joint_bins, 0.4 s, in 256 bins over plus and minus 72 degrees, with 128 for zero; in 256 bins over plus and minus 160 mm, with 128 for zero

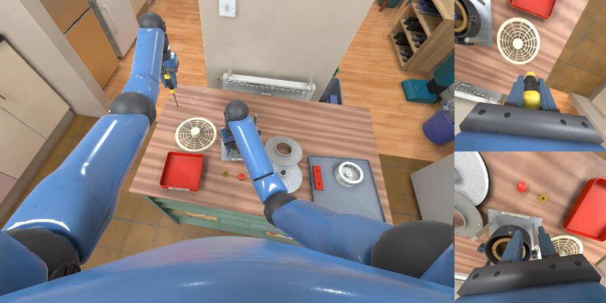R joints -22 20 89 1 -107 0, 525 -33 148, 3 2 -100, -38 93 1, 33. L joints 0 62 38 0 -100 -1, 738 214 290, 0 0 -100, 1 100 0, 27. Torso joints 845. Base. Head -1 61. Camera 96 -1 873, 49 -1 -87, -2 -100 0

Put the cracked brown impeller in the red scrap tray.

138 144 107 128 135 125 89 128 128 127 128 128 128 1 128 128 128 128 128 128
